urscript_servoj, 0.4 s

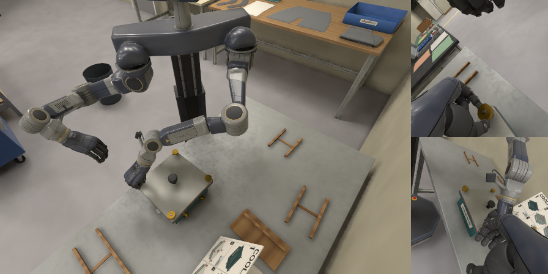R joints 107 70 -69 95 110 -109 -80, 267 -435 242, 0 -1 -100, 26 97 -1, 40, tips 15 19 124, 21 74 126, 4 74 125, -13 75 122, -28 76 109. L joints -25 78 -95 64 61 -47 32, 368 -303 123, 0 0 -100, -39 92 0, 8, tips 16 -32 124, 16 -65 125, 6 -45 63, -10 -42 56, -22 -42 51. Torso joints 674. Base. Camera 857 -86 916, -64 10 -76, 22 97 -5
servoj([1.8644, 1.2201, -1.2035, 1.6629, 1.9116, -1.9075, -1.3932]) # right
rq_move(149) # right
set_thumb([0.015, 0.019, 0.124]) # right
set_index([0.021, 0.074, 0.126]) # right
set_middle([0.004, 0.074, 0.125]) # right
set_ring([-0.013, 0.075, 0.122]) # right
set_little([-0.028, 0.076, 0.109]) # right
servoj([-0.4321, 1.3527, -1.6646, 1.1192, 1.0726, -0.8143, 0.5661]) # left
rq_move(233) # left
set_thumb([0.016, -0.032, 0.124]) # left
set_index([0.016, -0.065, 0.125]) # left
set_middle([0.006, -0.045, 0.063]) # left
set_ring([-0.010, -0.042, 0.056]) # left
set_little([-0.022, -0.042, 0.051]) # left
set_torso([0.674])
set_base([0.000, 0.000, 0.0000])

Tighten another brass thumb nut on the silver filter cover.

servoj([1.8679, 1.2195, -1.2029, 1.6628, 1.9122, -1.9095, -1.3963]) # right
set_middle([0.004, 0.073, 0.125]) # right
set_little([-0.028, 0.077, 0.109]) # right
servoj([-0.4413, 1.3494, -1.6545, 1.1088, 1.1194, -0.8031, 0.4816]) # left
rq_move(255) # left
set_thumb([0.019, -0.062, 0.110]) # left
set_index([0.021, -0.032, 0.110]) # left
set_little([-0.021, -0.041, 0.052]) # left
set_base([0.000, 0.000, 0.0001])
